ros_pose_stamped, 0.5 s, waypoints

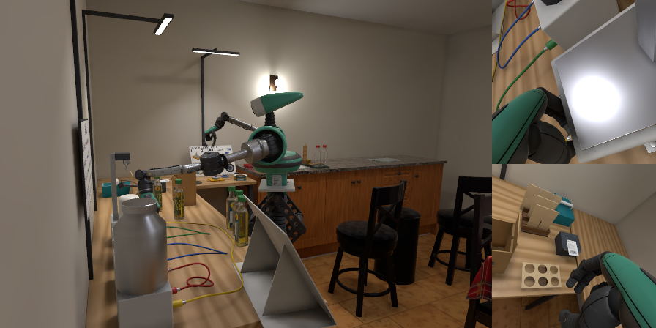R 442 -391 351, 0 1 -100, 100 -4 0, 31, tips 15 24 124, 24 70 125, 6 70 125, -10 40 66, -21 39 60. L 560 417 58, 13 -22 -97, 62 -74 26, 9, tips 11 -37 123, 23 -61 126, 5 -61 127, -10 -43 56, -22 -42 51. Base. Camera -48 1788 547, 11 -98 -15, -99 -11 1
right_pose: {position: {x: 0.4418, y: -0.3912, z: 0.3511}, orientation: {x: -0.721, y: -0.693, z: -0.003, w: 0.004}}
right_gripper: {position: 0.0310}
right_thumb: {thumb_x: 0.0151, thumb_y: 0.0238, thumb_z: 0.1240}
right_index: {index_x: 0.0236, index_y: 0.0698, index_z: 0.1250}
right_middle: {middle_x: 0.0062, middle_y: 0.0697, middle_z: 0.1253}
right_ring: {ring_x: -0.0100, ring_y: 0.0402, ring_z: 0.0660}
right_little: {little_x: -0.0214, little_y: 0.0389, little_z: 0.0598}
left_pose: {position: {x: 0.5598, y: 0.4173, z: 0.0578}, orientation: {x: 0.932, y: 0.338, z: 0.025, w: 0.128}}
left_gripper: {position: 0.0092}
left_thumb: {thumb_x: 0.0112, thumb_y: -0.0366, thumb_z: 0.1232}
left_index: {index_x: 0.0231, index_y: -0.0607, index_z: 0.1260}
left_middle: {middle_x: 0.0050, middle_y: -0.0609, middle_z: 0.1270}
left_ring: {ring_x: -0.0101, ring_y: -0.0427, ring_z: 0.0555}
left_little: {little_x: -0.0219, little_y: -0.0416, little_z: 0.0509}
base: {forward: 0.0000, left: 0.0000, turn_left: 0.000}

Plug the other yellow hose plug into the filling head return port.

right_pose: {position: {x: 0.4393, y: -0.3918, z: 0.3519}, orientation: {x: -0.721, y: -0.693, z: -0.003, w: 0.003}}
right_gripper: {position: 0.0311}
right_thumb: {thumb_x: 0.0153, thumb_y: 0.0239, thumb_z: 0.1239}
right_index: {index_x: 0.0236, index_y: 0.0700, index_z: 0.1250}
right_middle: {middle_x: 0.0062, middle_y: 0.0697, middle_z: 0.1256}
right_ring: {ring_x: -0.0101, ring_y: 0.0402, ring_z: 0.0657}
right_little: {little_x: -0.0212, little_y: 0.0389, little_z: 0.0598}
left_pose: {position: {x: 0.5740, y: 0.4205, z: 0.0572}, orientation: {x: 0.929, y: 0.346, z: 0.030, w: 0.129}}
left_gripper: {position: 0.0000}
left_thumb: {thumb_x: 0.0194, thumb_y: -0.0680, thumb_z: 0.1077}
left_index: {index_x: 0.0201, index_y: -0.0402, index_z: 0.1177}
left_middle: {middle_x: 0.0052, middle_y: -0.0387, middle_z: 0.1158}
left_ring: {ring_x: -0.0106, ring_y: -0.0422, ring_z: 0.0560}
left_little: {little_x: -0.0211, little_y: -0.0408, little_z: 0.0516}
base: {forward: -0.0002, left: 0.0000, turn_left: 0.001}
